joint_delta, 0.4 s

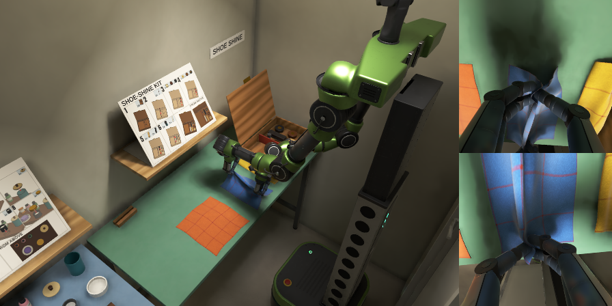R joints -45 7 78 32 -59 123, 380 145 889, 0 -1 -100, 2 -100 1, 0, tips 0 -14 142, 12 -4 144, -12 -1 142. L joints -1 17 69 39 -86 89, 570 148 917, 0 1 -100, 1 -100 -1, 0, tips 0 6 141, 12 -7 144, -12 -6 144. Torso joints 808. Base. Camera -289 1229 2240, 47 -59 -66, -78 -63 0

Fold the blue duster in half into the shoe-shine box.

R496472597477451538500t500518492i500484491m500492496 L501476566503484512500t500484491i500514493m500513493 B500500500
